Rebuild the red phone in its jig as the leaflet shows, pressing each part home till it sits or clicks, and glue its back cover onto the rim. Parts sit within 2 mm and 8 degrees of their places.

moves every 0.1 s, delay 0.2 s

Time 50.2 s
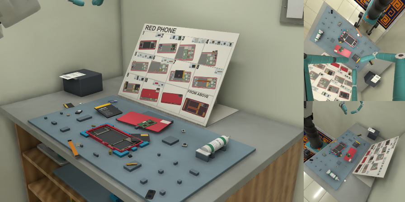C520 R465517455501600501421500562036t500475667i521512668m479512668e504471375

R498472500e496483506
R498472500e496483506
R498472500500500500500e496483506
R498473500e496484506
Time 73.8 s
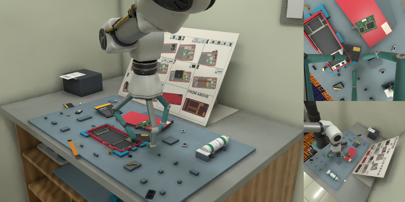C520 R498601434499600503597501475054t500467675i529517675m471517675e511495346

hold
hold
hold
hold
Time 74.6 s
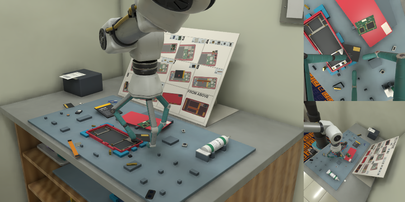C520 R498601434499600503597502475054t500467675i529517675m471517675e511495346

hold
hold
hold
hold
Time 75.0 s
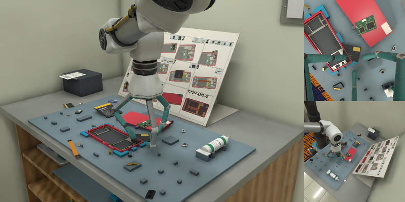C520 R498601434499600503597501475054t500467675i529517675m471517675e511495346

hold
hold
hold
hold
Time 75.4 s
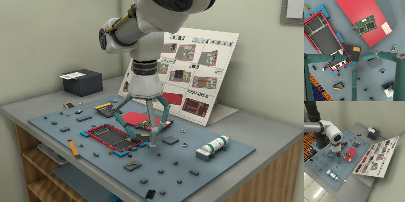C520 R498601434499600503597501475054t500467675i529517675m471517675e511495346

hold
hold
Rt500497503
hold
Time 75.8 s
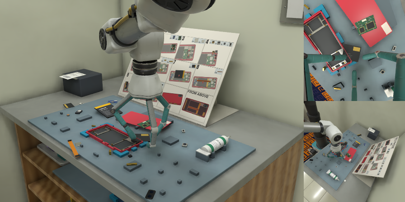C520 R498601434499600503597501475054t500467675i529517675m471517675e511495346

hold
hold
hold
hold
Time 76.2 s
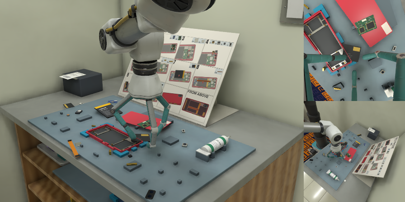C520 R498601434499600503597501475054t500467674i529517675m471517675e511495346

hold
Rt500497504
hold
Rt500496505
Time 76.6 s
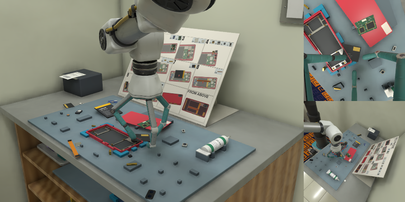C520 R499602434500600503597501475054t500467674i529517675m471517675e511495346

hold
hold
hold
Rt500497504
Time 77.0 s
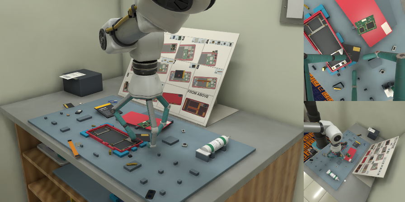C520 R499601434499600503597501475054t500467675i529517675m471517675e511495346

hold
hold
hold
hold
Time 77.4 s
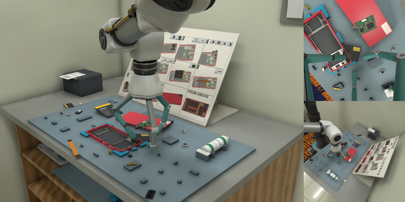C520 R499601434499600503597501475054t500467675i529517675m471517675e511495346

hold
hold
hold
hold
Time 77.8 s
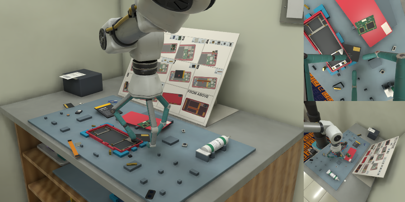C520 R499601434499600503597501475054t500467675i529517675m471517675e511495346

hold
hold
hold
Rt500497504
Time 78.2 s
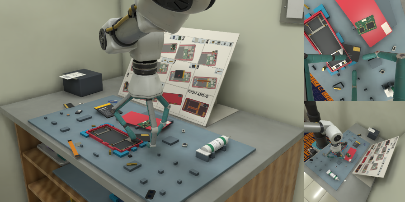C520 R499601434499600503597501475054t500467675i529517675m471517675e511495346

hold
R501511496
R501507496
R500501496
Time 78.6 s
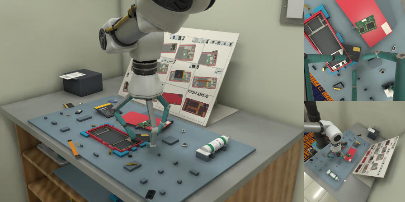C520 R498601434499600503597501475054t500467675i529517675m471517675e511495346

R500495496
R499486496
R499472497499500499500t500500501
R498458499499500500500t500502498
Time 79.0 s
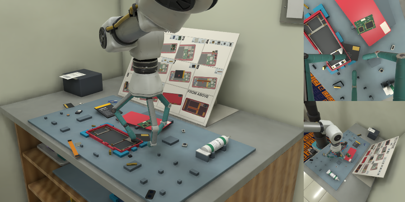C520 R499600433500600502597500475055t500464678i529517675m471517675e511494346

R498454500t500502496e508479500
R498458500498500501500t500502497
R498469500
R499480500
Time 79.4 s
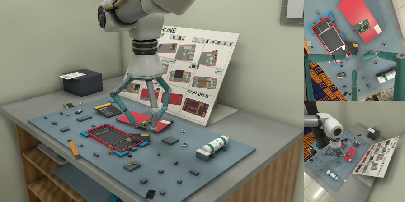C520 R499588433501600502597500475054t500466676i529517675m471517675e513490344

R498490499
R498496500
hold
hold
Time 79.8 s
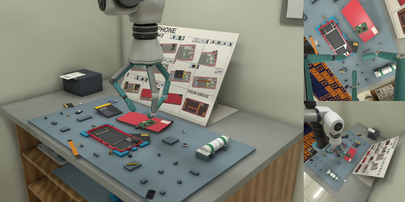C520 R499581432500600500597500475054t500467675i529517675m471517675e514486344

hold
Rt500495504i504502505m496502505
Rt500478516i517510517m483510517
Rt500457523i537521523m463521523
Rt500450517i542525517m458525517
Rt500469507i533519506m467519506
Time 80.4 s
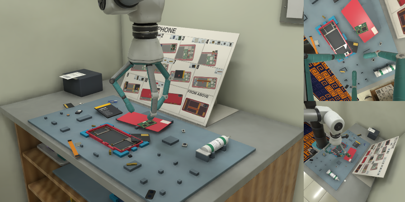C520 R499581432500600500597500475072t500457683i536521683m464521683e514486344

Rt500483500
hold
hold
R498502501500495500500t500501500i498499500m501499500
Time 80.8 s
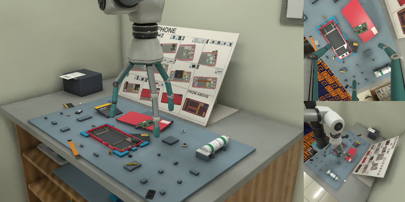C520 R499581432500600500597500475175t500407700i583548699m417548699e514486344

R497505503500490500500t500508500i494496500m506496500
R495509506499481500500t500512500i489494500m511494500
R494512508499473500500t500512500i490494500m510494500
R493515510499467501500t500512500i490494500m510494500
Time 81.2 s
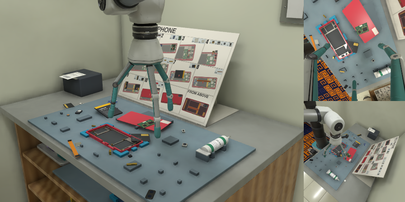C520 R499581433500600500598500479173t500407700i580546700m419546700e514486344

R493516510499464501500t500512500i490494500m510494500
R492517510499464502500t500512500i490494500m510494500
R492516510500465501500t500512500i490494500m510494500e500502520
R493514509500469501500t500512500i490494500m511494500e500501518
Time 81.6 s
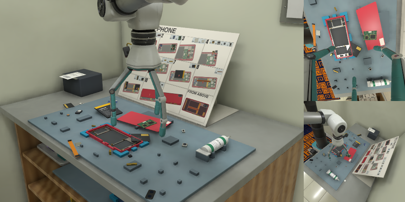C520 R497585436499600499599501513139t500424700i566538700m434538700e514488349

R495511508500474501500t500512500i490494500m511494500
R496508505500481501500t500512500i489494500m511494500
R496506503500487501500t500512500i489494500m511494500
Rt500512500i489494500m511494500
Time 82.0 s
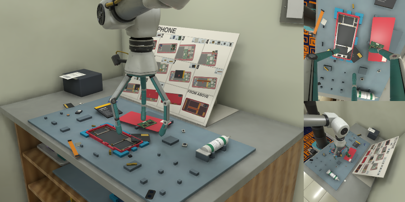C520 R495590439498600498588503548107t500441700i553530699m448530699e514488354

Rt500504500i495497500m505497500
R498501500t500517497i478488496m521488496
Rt500503500i497498500m503498500
Rt500513499i485492498m515492498
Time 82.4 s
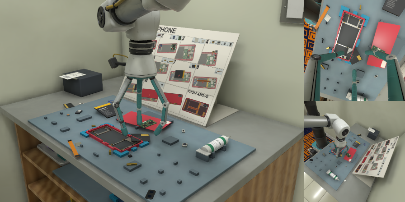C520 R495592440497600497582504558079t500455700i540523699m460523699e513489356

Rt500494501i508505502m492505502
hold
Rt500492501
hold
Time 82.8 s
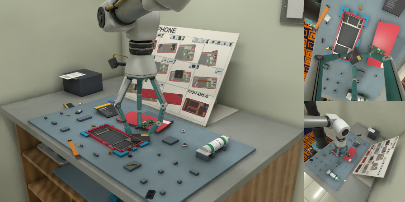C520 R495592440497600497582504558052t500466699i527516698m473516698e513489356

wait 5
R499504500
R499507500
R499511500
R499512500
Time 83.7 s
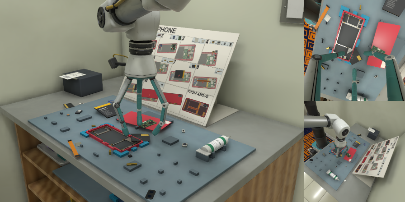C520 R495592440497600497582504557072t500458700i536521700m464521700e513489356

R499512500
R499510500
R499507500
hold
